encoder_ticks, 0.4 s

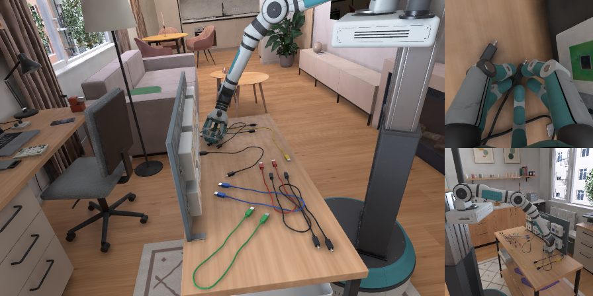R joints -10 94 56 -111 -39 156, 659 254 821, 9 61 -79, 91 -38 -19, 24, tips 0 -21 147, 19 -6 146, 12 17 147, -10 16 145, -17 -7 145. Torso joints 943. Base. Camera 21 1221 1410, 45 -75 -48, -88 -47 -9
1935,3117,2690,790,1609,3829,24,0,-21,147,19,-6,146,12,17,147,-10,16,145,-17,-7,145,943,0,0,2048

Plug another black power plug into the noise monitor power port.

1935,3121,2687,791,1609,3828,15,0,-15,146,15,-5,146,9,13,147,-9,13,146,-15,-5,147,943,0,0,2048
